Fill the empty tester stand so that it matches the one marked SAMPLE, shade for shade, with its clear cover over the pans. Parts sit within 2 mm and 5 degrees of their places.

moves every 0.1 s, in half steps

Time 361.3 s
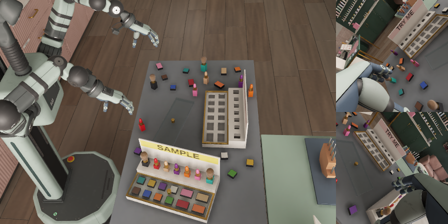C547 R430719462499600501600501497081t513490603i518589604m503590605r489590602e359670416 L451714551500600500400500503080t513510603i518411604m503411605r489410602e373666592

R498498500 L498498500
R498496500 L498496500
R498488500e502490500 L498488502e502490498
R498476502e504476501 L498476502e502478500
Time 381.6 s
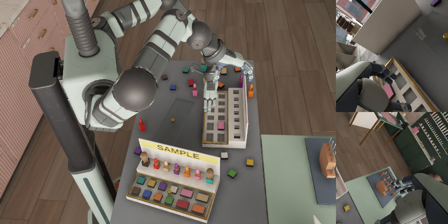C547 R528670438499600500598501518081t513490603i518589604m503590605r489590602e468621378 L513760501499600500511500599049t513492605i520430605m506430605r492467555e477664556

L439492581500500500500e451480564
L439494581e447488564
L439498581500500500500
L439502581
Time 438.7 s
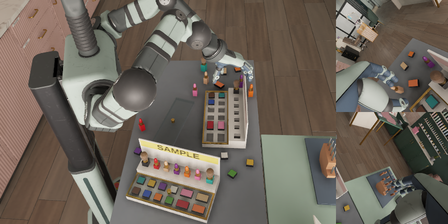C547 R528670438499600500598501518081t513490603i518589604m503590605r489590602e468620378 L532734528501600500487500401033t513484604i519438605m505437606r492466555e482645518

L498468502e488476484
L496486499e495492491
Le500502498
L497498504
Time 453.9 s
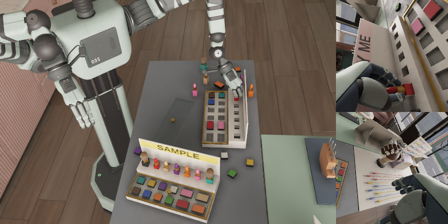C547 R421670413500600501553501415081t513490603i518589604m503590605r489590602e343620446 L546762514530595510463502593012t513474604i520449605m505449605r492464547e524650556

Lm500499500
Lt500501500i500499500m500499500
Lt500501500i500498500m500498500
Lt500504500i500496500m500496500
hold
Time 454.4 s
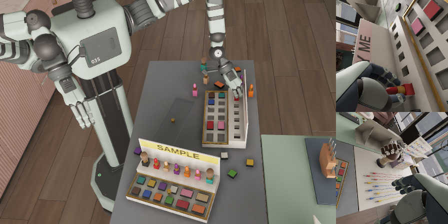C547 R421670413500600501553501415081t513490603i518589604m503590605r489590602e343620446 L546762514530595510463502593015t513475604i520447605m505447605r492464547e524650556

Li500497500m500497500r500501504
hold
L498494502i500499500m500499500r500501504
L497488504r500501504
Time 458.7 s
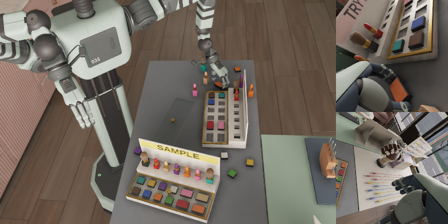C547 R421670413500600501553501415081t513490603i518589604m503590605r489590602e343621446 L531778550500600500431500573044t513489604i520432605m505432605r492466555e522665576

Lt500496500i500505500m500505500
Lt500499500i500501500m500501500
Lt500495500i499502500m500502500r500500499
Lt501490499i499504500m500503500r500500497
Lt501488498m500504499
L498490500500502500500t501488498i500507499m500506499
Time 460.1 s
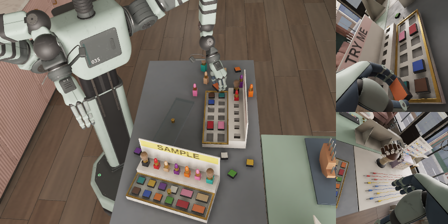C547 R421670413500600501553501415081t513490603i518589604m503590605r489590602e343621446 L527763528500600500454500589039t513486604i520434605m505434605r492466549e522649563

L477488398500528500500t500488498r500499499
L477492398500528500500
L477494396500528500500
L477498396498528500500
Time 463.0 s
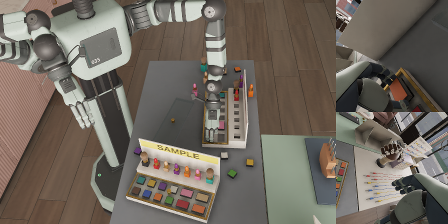C547 R421670413500600501553501415081t513490603i518589604m503590605r489590602e343621446 L514772468501600498512502599039t512486604i520434605m505434605r492464547e522661521

L498504502
L498504502
hold
hold
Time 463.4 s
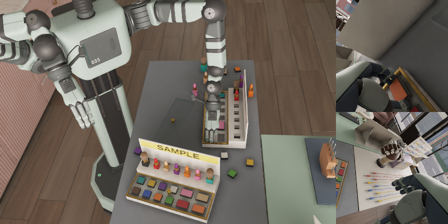C547 R421670413500600501553501415081t513490603i518589604m503590605r489590602e343621446 L514773468501600498512502599039t512486604i520434605m505434605r492464547e522662521

L500500500i500505499r500499500
Lt500495500i500503500m500503500
Lt499500500i500499500m500499500r500501500
Lt500501500r500501500
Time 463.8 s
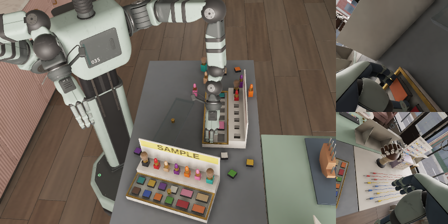C547 R421670413500600501553501415081t513490603i518589604m503590605r489590602e343621446 L514773468501600498512502599041t512488605i520434605m505434605r492464547e522662521

Li500499500
Lt500501500i500499500m500498500
Lt500501500i500498500m500497500
Lt500503500i500495500m500494500
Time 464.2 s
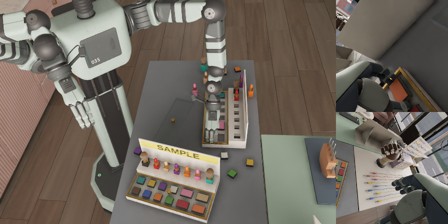C547 R421670413500600501553501415081t513490603i518589604m503590605r489590602e343621446 L514773468501600498512502599043t512489604i520433605m505434605r492465547e522662521

Lm500494500
Li500495500m500494501
Li500495500m500494501
Li500494500m500493501
L498500500t500503500
Li500494500m500493501
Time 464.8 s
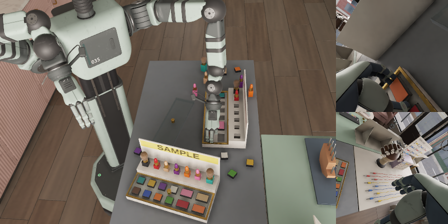C547 R421670413500600501553501415081t513490603i518589604m503590605r489590602e343621446 L514773469501600498512502599045t512489604i520431605m505431605r492465547e522662521

Lt500504500i500494500m500492501
L498496498t500505500
L498490500i500493500
L498484500t500506500m500492501
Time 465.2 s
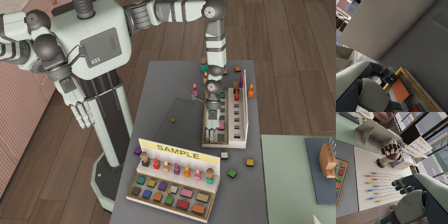C547 R421670413500600501553501415081t513490603i518589604m503590605r489590602e343621446 L514772469501600498512502599051t513491604i520427605m505426606r492465547e522661521

L498478502m500494500
L498468502i500503500m500502500
L498458502t500500499i500505500m500505499r500500501
L494444501500502500500t500498500i500505500m500506499r500501504
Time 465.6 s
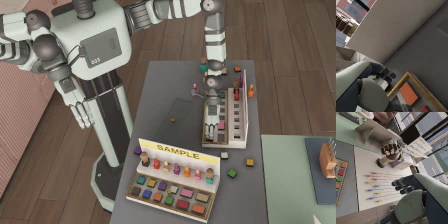C547 R421670413500600501553501415081t513490603i518589604m503590605r489590602e343621446 L514764469501600498512502599053t512494604i520428605m505427606r492465547e521655523

L488430500500504500500r500502505
L472422496500506500500r500502505e481436520
L450420493502510500500r500500505e474434513
L427428488502512500500
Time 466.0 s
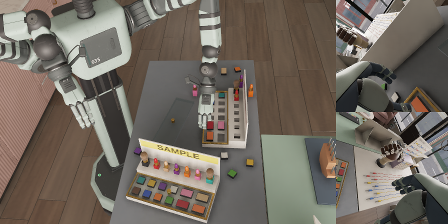C547 R421670413500600501553501415081t513490603i518589604m503590605r489590602e343621446 L506747467501600498518502598050t512492604i520430605m505429605r492466554e517641528

L413444488502510500500
L405460485500510500500r500500501
L401470485500512500500
L399478487500512500500
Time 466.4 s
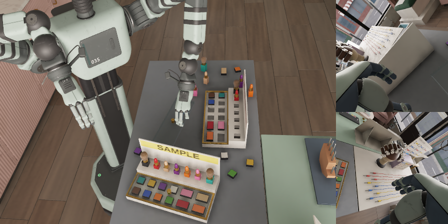C547 R421670413500600501553501415081t513490603i518589604m503590605r489590602e343621446 L485739464501600499526501596050t512492604i520430605m505429605r492466555e509632522

L397484486500510500500
L397490486500510500500
L397496486502510500500
L395504484502512500500
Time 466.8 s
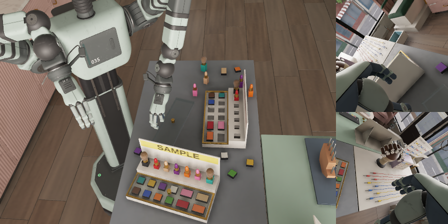C547 R421670413500600501553501415081t513490603i518589604m503590605r489590602e343621446 L462737461501600499534500594050t512492604i520430605m505429605r492466555e497628510

L397514484500512500500
L405528487500510502500
L413546488500510502500
L435568491500510500500
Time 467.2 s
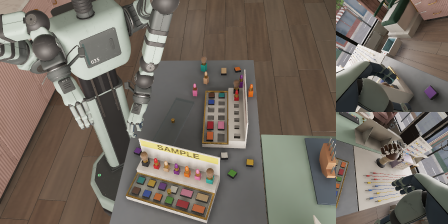C547 R421670412500600501553501415081t513490603i518589604m503590605r489590602e343621446 L442746458501600500542500591050t512492604i520430605m505429605r492466555e482632494

L464584497500510500500
L486588500
L497580504
L501564504
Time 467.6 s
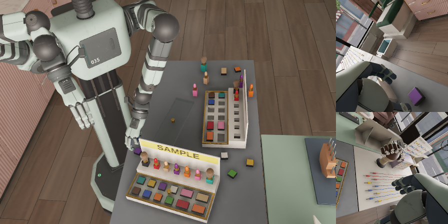C547 R421670412500600501553501415081t513490603i518589604m503590605r489590602e343620446 L439764457501600500544499590050t512492604i520430605m505429605r492466555e480651483

L501548504
L499528504
L500510502
hold
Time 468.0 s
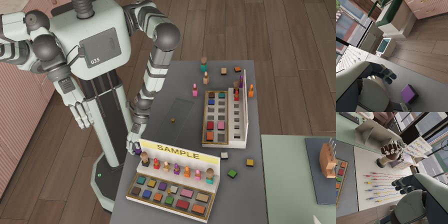C547 R421670412500600501553501415081t513490603i518589604m503590605r489590602e343621446 L439770457501600500545500590050t512492604i520430605m505429605r492466555e481658481

hold
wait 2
L499512504t500498500i500502500m500502500
L501524504t500495500i500505500m500505500
L502528502498502500500t500495500
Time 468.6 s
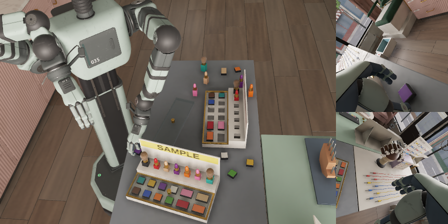C547 R421670412500600501553501415081t513490603i518589604m503590605r489590602e343621446 L439772458501600500544500590047t512491604i520431605m505431605r492466555e481661480

L502526502t500495500i500505500m500505500
L500522502500500500500i500501500m500501500
L500514502t500492499i500504499m500503499r500500498
L499506504t500499500i500501500m500501500r500500501
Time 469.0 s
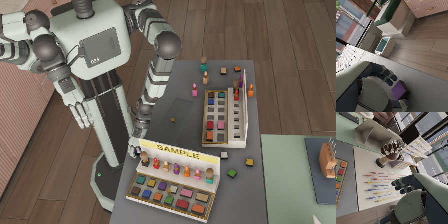C547 R421670412500600501553501415081t513490603i518589604m503590605r489590602e343621446 L439777457501600500545500589037t513485604i520436605m505435605r492466555e481666480

Lt500497500i500502500m500502500r499500500
Lt500503501i500499501m500500501r500500501
Lt500502500i500499500
Lt500499500i500502500m500501500
Lt500495500i500506500m500505500
Li500505500
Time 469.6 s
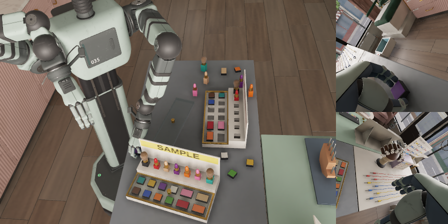C547 R421670412500600501553501415081t513490603i518589604m503590605r489590602e343621446 L439778457501600500545500589030t513482605i520440606m505439605r492466555e481666480

Lt500495500i500505500m500505500
Lt500498500i500502500
Lt500496499i500503499m500502499
Lt501491498i500505499m500503499r500500498
Lt501488497i499506498m500504498
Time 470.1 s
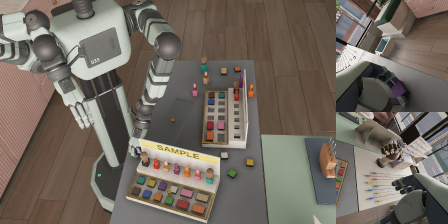C547 R421670412500600501553501415081t513490603i518589604m503590605r489590602e343621446 L439778457501600500545500589025t513480604i520442605m505442605r492466555e481666480

L502496502i499505499r500500497
L503486504i499506499m500505499
L509476507500498500500m500505499r500500498
L520466515500496500500i500507499r500500498
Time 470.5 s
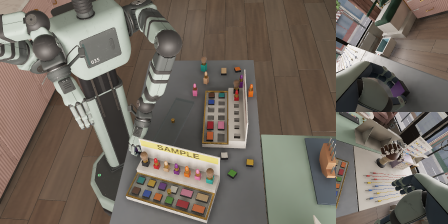C547 R421670412500600501553501415081t513490603i518589604m503590605r489590602e343621446 L440775458501600500544500590023t513479604i520442605m505442605r492466552e482663480

L537462523500494500500r500500498e537468525
L556464532500492500500e552468535
L569466539500492500500r500500498e557466542
L581472545500492500500
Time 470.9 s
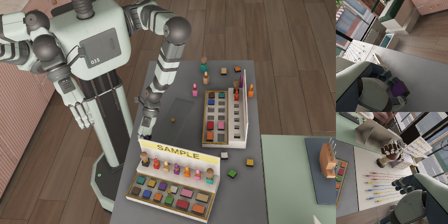C547 R421670412500600501553501415081t513490603i518589604m503590605r489590602e343621446 L451767464501600500540500592023t513479604i520443606m505442605r492466550e492655487

L587476548500492500500
L586482550500492500500r500499498
L586486550500490500500
L588488550500490500500
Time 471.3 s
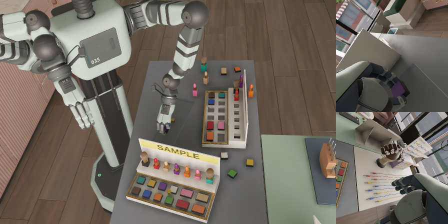C547 R421670413500600501553501415081t513490603i518589604m503590605r489590602e343621446 L471763474501600500533500594023t513479604i520443606m505442605r492465548e507651502

L588492550500492500500
L588494550500492500500r499499499
L588496548500490500500
L588498548500490500500
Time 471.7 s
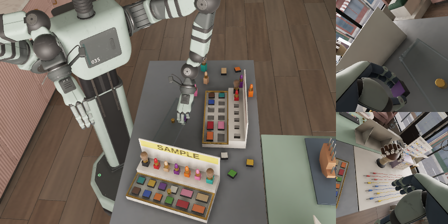C547 R421670413500600501553501415081t513490603i518589604m503590605r489590602e343621446 L491762485501600500526500596023t513479604i520443606m505442605r491464547e517649519

L588502550500490500500
L588504550500490500500
L587506548500490500500
L585510545500492498500
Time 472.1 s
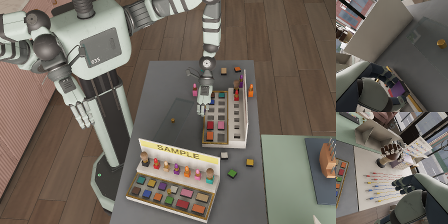C547 R421670413500600501553501415081t513490603i518589604m503590605r489590602e343621446 L511763495500600500519500598023t513479604i520443606m505442605r491464546e522648532

L579514545500492498500
L569516539500492500500
L556520534500492500500
L539524523
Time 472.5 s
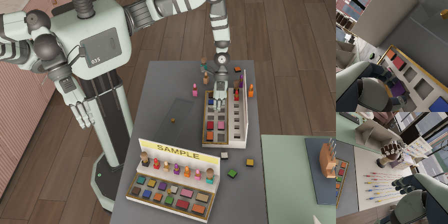C547 R421670413500600501553501415081t513490603i518589604m503590605r489590602e343621446 L526767503500600500513500599023t513479604i520443606m505442605r491464546e524653540

L524524515500496498500
L509514507
hold
L498498500
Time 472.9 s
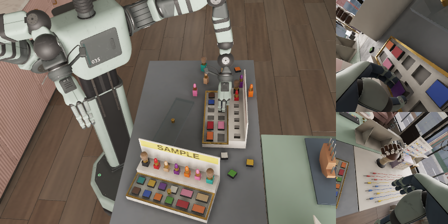C547 R422670413500600501553501415081t513490603i518589604m503590605r489590602e343621446 L530770505501600500512500599023t513479604i520443606m505442605r491464546e526657541

hold
hold
L496502501498494502500t502490498
L496506501496490503500
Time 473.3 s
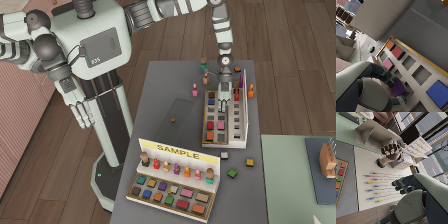C547 R421670413500600501553501415081t513490603i518589604m503590605r489590602e343621446 L530770505500600499510501600023t513479604i520443606m505442605r491464546e526657541

L498508502
L498508502
L498506500
L498504500
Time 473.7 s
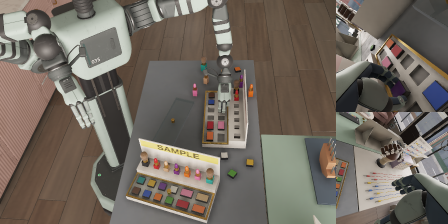C547 R421670413500600501553501415081t513490603i518589604m503590605r489590602e343621446 L530773505499600498507502600023t513479604i520443606m505443605r491464546e526659542

L498502502
L498502502
hold
L498500502
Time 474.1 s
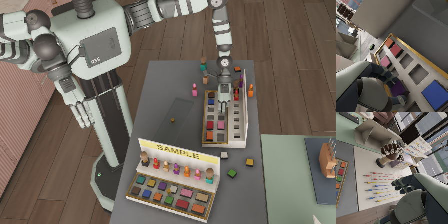C547 R421670413500600501553501415081t513490603i518589604m503590605r489590602e343621446 L530773505499600498507502600023t513479604i520443606m505443605r491464546e527660542

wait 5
L496498501
hold
hold
Lt501492498i499505498m500503499
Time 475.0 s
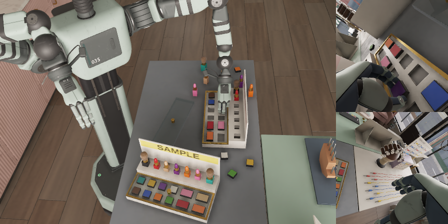C547 R421670413500600501553501415081t513490603i518589604m503590605r489590602e343621446 L530773505499600498507502600023t513479604i520443606m505442605r491464546e527660542

Lt500497500i500502500m500501500
Lt500501500i500499500m500499500
hold
Lt500501500i500499500m500499500
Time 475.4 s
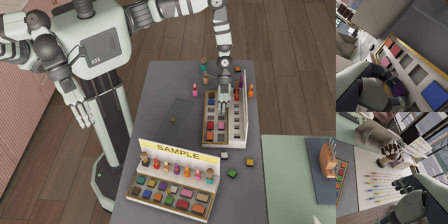C547 R421670413500600501553501415081t513490603i518589604m503590605r489590602e343621446 L530773505499600498507502600026t513481605i521442606m506441605r491464546e527660542

Li500499500m500499500
Lt501503500i500497500m500497500
Lt501504500i500497500m500497500
Lt501504500
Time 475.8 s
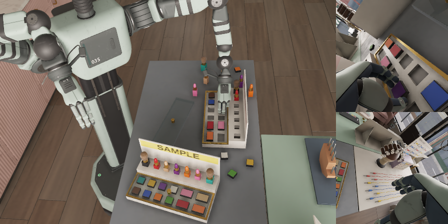C547 R421670413500600501553501415081t513490603i518589604m503590605r489590602e343621446 L530773505499600498507502600031t513483605i521439606m506439605r491464546e527660542

Lt500502500
Lt499500500i500498500r500501503
L498494502i500499500r501502505
L498488502r501502505
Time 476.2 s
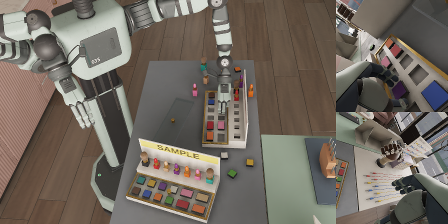C547 R421670413500600501553501415081t513490603i518589604m503590605r489590602e343621446 L530773505499600498507502600034t513484605i521437606m506438605r491466550e527660542

L498480502r500501505
L498474502r500500504
L497464504500498500500i499501500
L501452508r500500502
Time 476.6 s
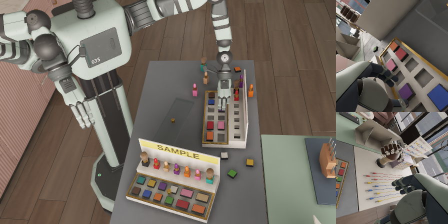C547 R421670413500600501553501415081t513490603i518589604m503590605r489590602e343621446 L530766506499600498506502600033t513484605i520438606m506438605r492466554e525655543

L505440521500496500500
L511432538500494500500
L518434559500494500500
L526440578502494500500
